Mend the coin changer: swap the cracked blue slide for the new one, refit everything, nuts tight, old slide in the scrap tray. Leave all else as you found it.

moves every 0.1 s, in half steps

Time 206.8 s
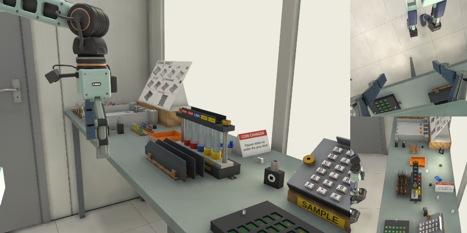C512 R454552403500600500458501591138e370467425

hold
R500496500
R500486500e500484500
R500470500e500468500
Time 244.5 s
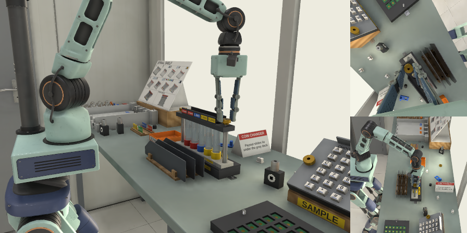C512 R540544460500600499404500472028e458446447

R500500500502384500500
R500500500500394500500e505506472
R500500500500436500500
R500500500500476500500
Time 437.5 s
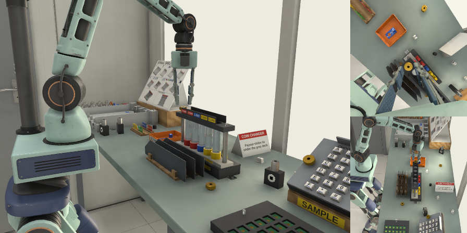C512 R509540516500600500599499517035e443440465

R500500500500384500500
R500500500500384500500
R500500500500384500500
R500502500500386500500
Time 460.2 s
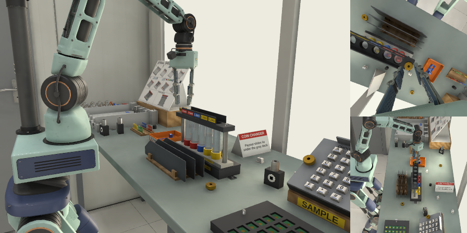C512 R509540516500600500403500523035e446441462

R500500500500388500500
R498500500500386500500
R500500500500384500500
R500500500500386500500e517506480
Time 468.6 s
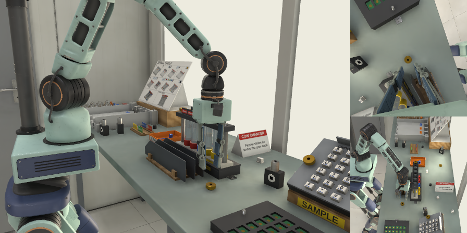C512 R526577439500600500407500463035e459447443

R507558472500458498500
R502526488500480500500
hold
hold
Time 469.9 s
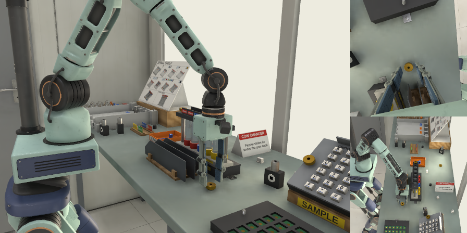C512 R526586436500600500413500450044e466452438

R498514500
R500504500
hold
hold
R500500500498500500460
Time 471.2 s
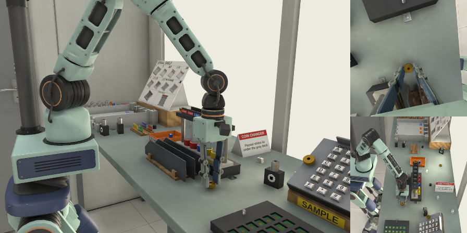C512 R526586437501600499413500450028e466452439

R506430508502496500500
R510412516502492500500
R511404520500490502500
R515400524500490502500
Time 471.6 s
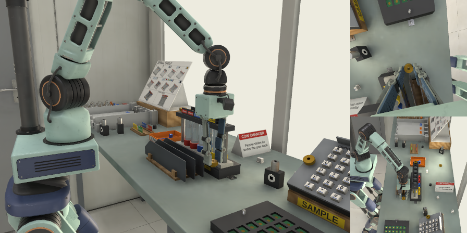C512 R528568440501600499416500446028e457446442

R515400524500488502500
R513408524500488500500
R515414524500488500500
R519428531500486500500
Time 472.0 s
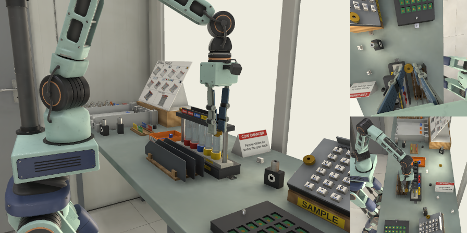C512 R531547445501600499421500439028e450442446

R523448537500482500500
R527464547500478500500
R534472555500472500500
R531484551500474500500
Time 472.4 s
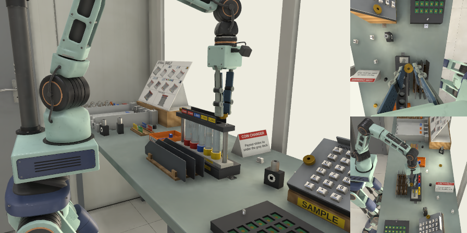C512 R537537455501600499433500426028e453443447

R521504535502484500500
R512520516502492500500
R504528504
R500524502
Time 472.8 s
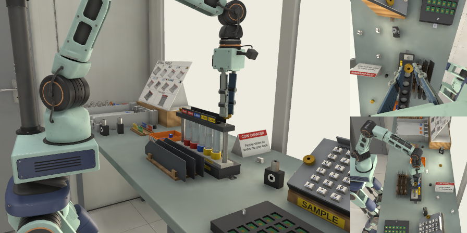C512 R540540460500600500439500421028e457445447

hold
R500502500
hold
hold
R500504500
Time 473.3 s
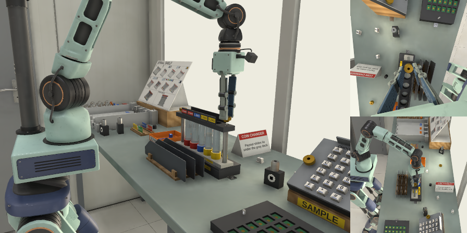C512 R540542460500600500439500421028e457446447

R500510500
R500512500
R500510500
hold
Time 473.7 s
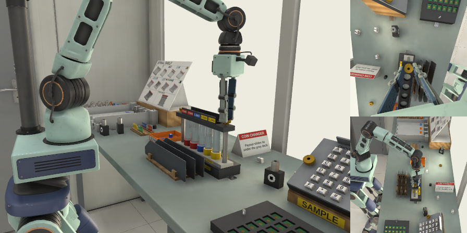C512 R540544460500600500439500421028e458446447

hold
R500502498500548500500
R500502498500596500500
R500502500498614500500
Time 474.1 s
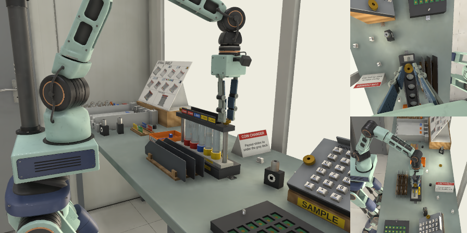C512 R540544460500600500415500447028e458446449

R500502500498614500500
R500502498500614500500
R500502498500616500500
R500502498500612500500
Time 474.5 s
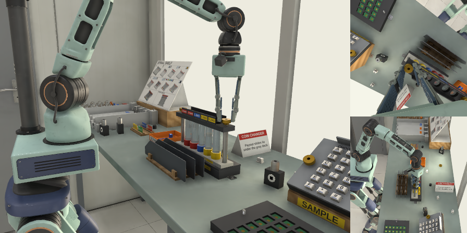C512 R540544460500600499405501532028e457445453

R500502498500612500500
R502502498500614502500
R502502498500616502500
R502502498500616500500
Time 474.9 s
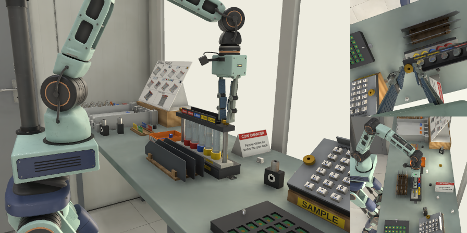C512 R540544460500600500463500593028e457445456

R502502498500614500500
R502502498500616500500
R502502498498614500500
R502502498500614500500e502500508
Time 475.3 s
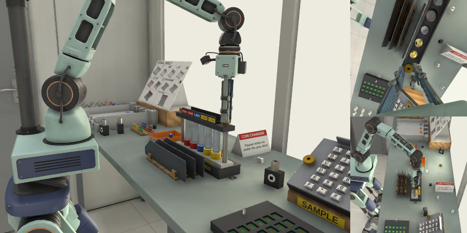C512 R540544460500600500547500588028e457445460

R502502498500614500500
R502502498500616500500
R502502498500616500500
R502502498498616500500
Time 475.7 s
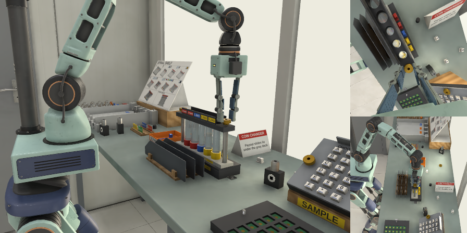C512 R540544460500600500598500521028e457445463

R500502498498614500500
R500502498500616500500
R500502498500614502500
R500502498500614502500
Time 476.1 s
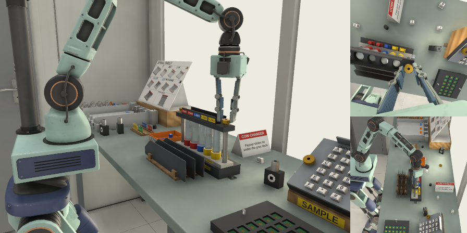C512 R540544460501600500579500438028e457445466

R500500498500606500500
R500500498500566500500
R500500498500524502500
hold
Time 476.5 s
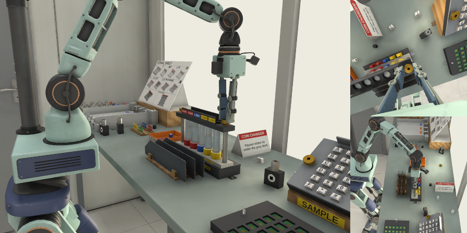C512 R540544460501600500538500408028e457446469

hold
R500502498500498500510
R500502498500498500507
hold
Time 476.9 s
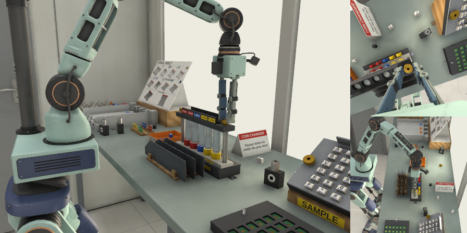C512 R540544460501600500538500408037e457446469

hold
R500496502500496500500
R500484500500480500500
R500472500500460500500
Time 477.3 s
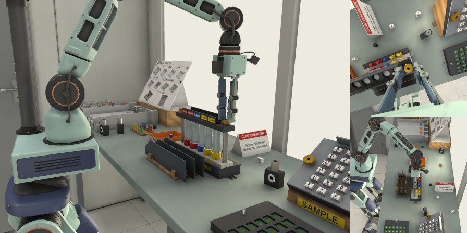C512 R540543460500600500544500410035e457445468

R500478500500428500500
R500492502500402500500
R500500500500392500500
R500500500500390500500
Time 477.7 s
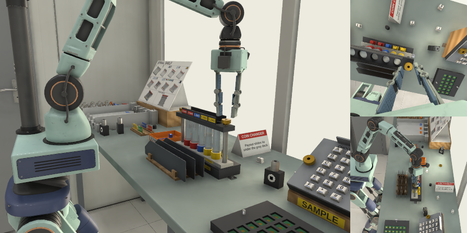C512 R540540460500600500590500457035e456445466

R500500500500390500500
R500500500500388500500
R500500500500390500500
R500500500500390500500
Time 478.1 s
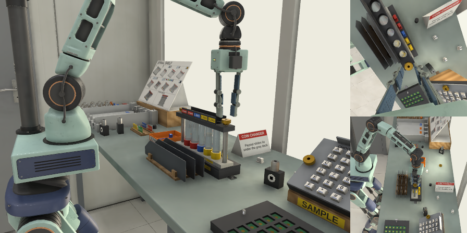C512 R540540460500600499592500539035e456444463

R500500500500390500500
R500500500502390500500
R500500500500390500500
R500500500500390500500
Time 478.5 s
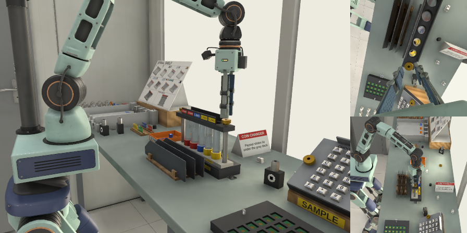C512 R540540460500600499533500594035e456444460

R500500502500390500500
R500500500500388500500
R500500500500390500500
R500500500500390500500
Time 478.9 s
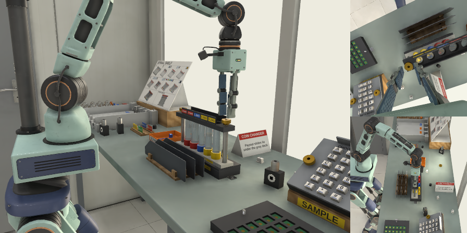C512 R540540460500600499452501588035e456444457

R500502500500388500500e503502478
R500502500500390500500
R500500498500392500500
R500500500500390500500
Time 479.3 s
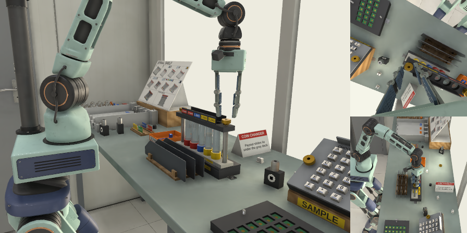C512 R540540460500600499403501523035e456445453

R500500500500390500500
R500502500500388500500
R500516500500388500500
R500528500500396500500
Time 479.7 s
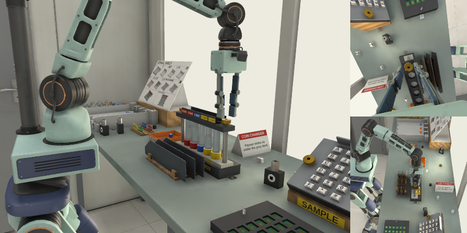C512 R540542460501600499419500441035e457445450

R500522500500436500500
R500508500500476500500
hold
hold
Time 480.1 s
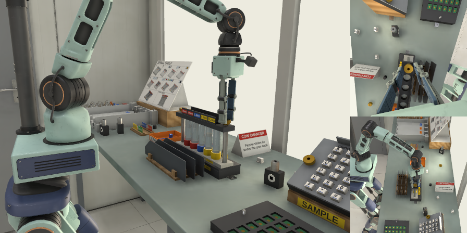C512 R540545460500600499439500420035e458446448

R500498500500502500465
hold
R500500500500500500500
hold
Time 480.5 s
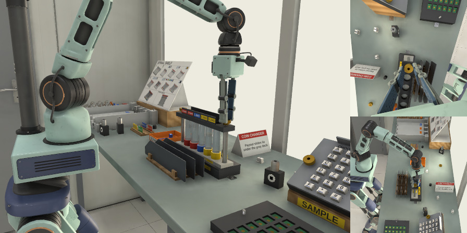C512 R540544460500600499439500421028e458446448

hold
hold
R500500500500508500500
R500500500500548500500
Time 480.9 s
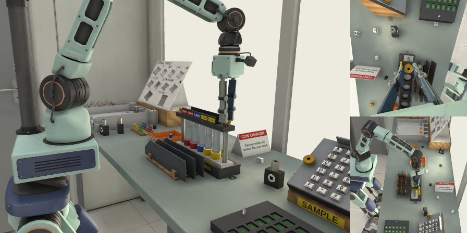C512 R540544460500600499434500425028e458446448

R500500500500592500500
R500502500500612500500
R500502500500614500500
R500500500500614500500
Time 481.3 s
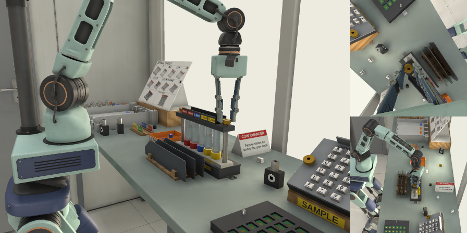C512 R540544460500600499400500499028e458445452

R500500500500616500500
R500500500500616500500
R500500500500614500500
R500500500500616500500
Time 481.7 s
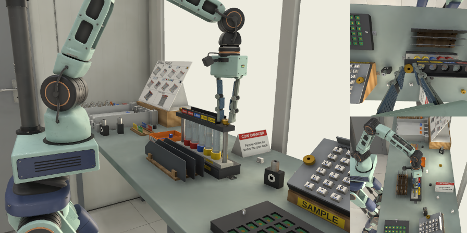C512 R540544460500600500435500576028e457445455

R500500500500616500500
R500500500500614500500
R500500500498614500500
R500500498500616500500
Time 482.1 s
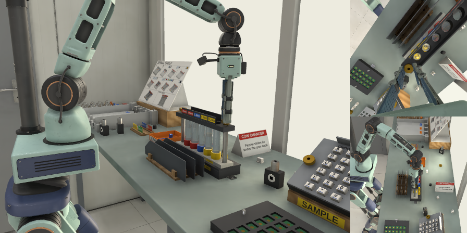C512 R540544460500600500516500599028e457445459

R500500498500614500500
R500500498500616500500
R500500498500616500500
R500500498500614502500
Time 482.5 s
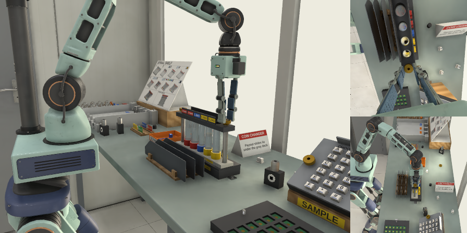C512 R540544460500600500586500551028e457445462

R500500498500616500500
R500500498498616500500
R500500498498614502500
R500500498500614500500e500502510
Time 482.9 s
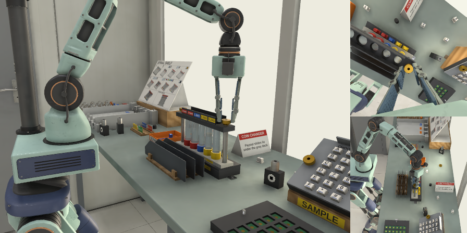C512 R540544460500600500594500466028e457445466

R500500498500612500500
R500500498500612502500
R500500498498606502500
R500500498498566500500
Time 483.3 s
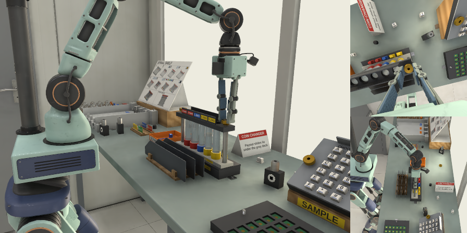C512 R540544460500600500542500409028e457446469

R500500498500524500500
R500500498500504500500
hold
hold
R500500498500500500510
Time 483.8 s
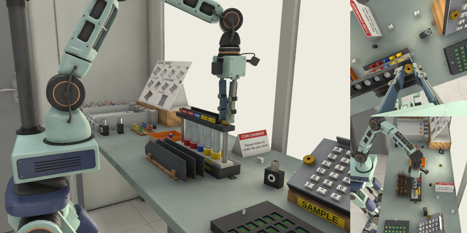C512 R540544460501600500538500407028e457446470

R500500498500500500507
hold
hold
R500498502500496500500
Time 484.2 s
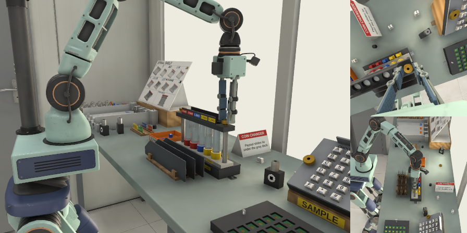C512 R540544460501600500538500407035e457446470

R500484502500480500500
R500470500500458500500
R498476500500428500500
R500492500500402500500
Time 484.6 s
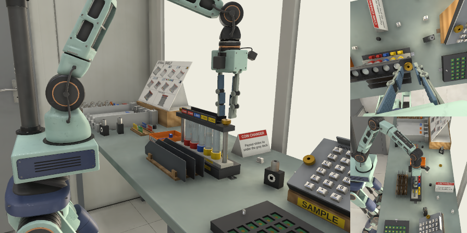C512 R540540460500600500565500424035e456445468

R500500500500392500500
R500500500500390500500
R500500500500390500500
R500500500500388500500
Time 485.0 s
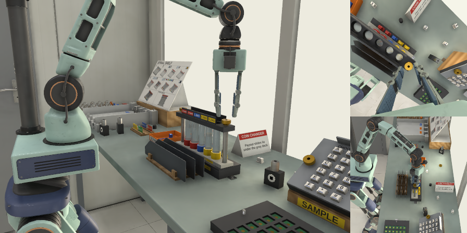C512 R540540460500600500600500497035e456445465

R500500500500390500500
R500500500500390500500
R500500500500390500500
R500500500500390500500
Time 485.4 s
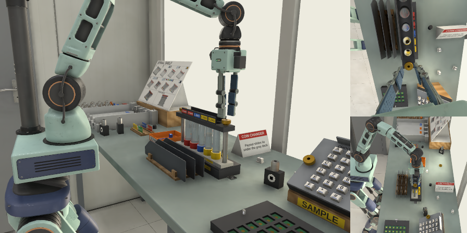C512 R540540460500600499568500573035e456445462

R500500500500390500500
R500500500500390500500
R500500502500392500500
R500500500500390500500
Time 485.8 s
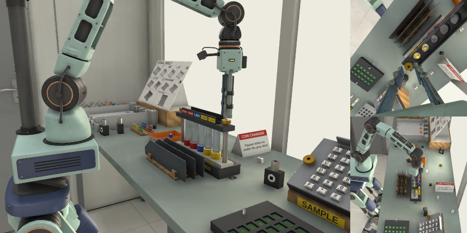C512 R540540460500600499492501600035e456444459

R500500500500390502500
R500500500500392502500
R500500500500388500500
R500500500500390500500
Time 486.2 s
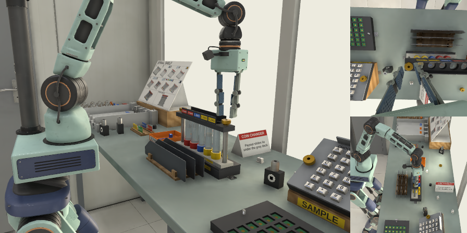C512 R540540460500600499420501561035e456445456

R500500500500390500500
R500502500502392500500
R500500500502390500500
R500502498500390500500
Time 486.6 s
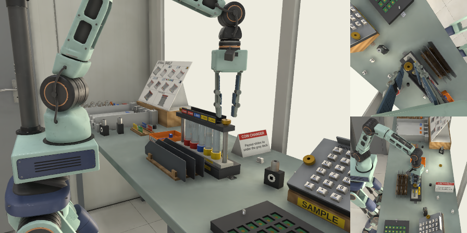C512 R540540460500600500402500480035e456445453

R500518500500390500500
R500530502500396500500e511506476
R500524500500432500500
hold
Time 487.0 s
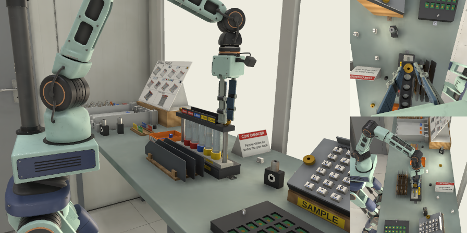C512 R540545460500600499438499422035e458446449

hold
hold
R500500500500500500465
hold
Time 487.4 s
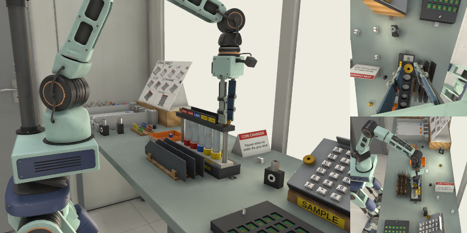C512 R540545460500600499439499421035e458446449

hold
hold
hold
hold
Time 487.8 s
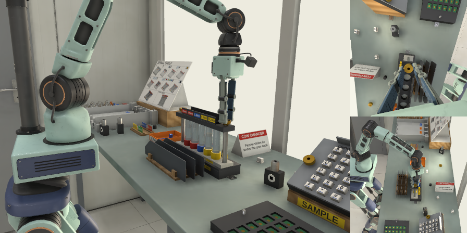C512 R540545460500600499439499421028e458446449

R500500498500508500500
R500500498500548500500
R500500500500592500500
R500500500500610500500
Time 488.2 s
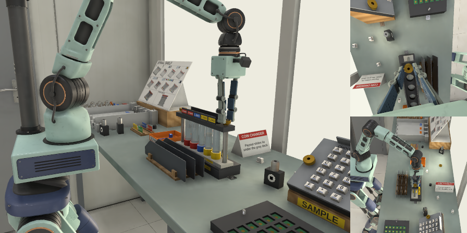C512 R540545460500600499415500447028e458445451

R500500498500614500500
R500500498500616500500
R500500498498614500500
R500500498498614500500
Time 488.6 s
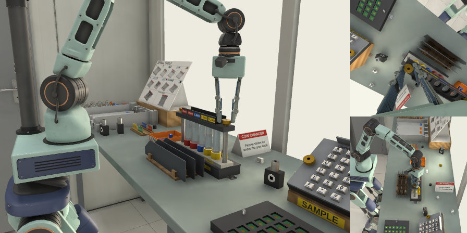C512 R540545460500600499405500531028e458445454

R500500498500616500500
R500500498500614500500
R500500498498614500500
R500500498498612500500
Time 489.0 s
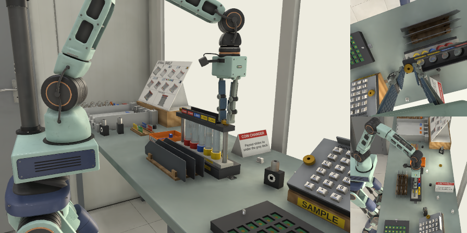C512 R540545460500600499463501593028e457445458

R500500498500614500500
R500500498500616500500
R500500500498614500500
R500500500498614500500
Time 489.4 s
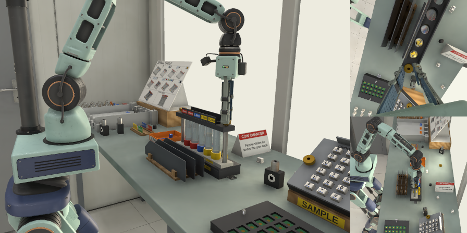C512 R540545460500600499547500588028e457445461

R500500498500614500500
R500500500500614500500
R500500500500614500500
R500500500500614500500
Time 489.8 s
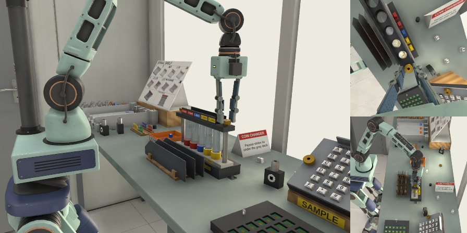C512 R540545460500600500598500520028e457445465

R500500500500614500500
R500500500500616500500
R500500500500614502500
R500500500500612502500
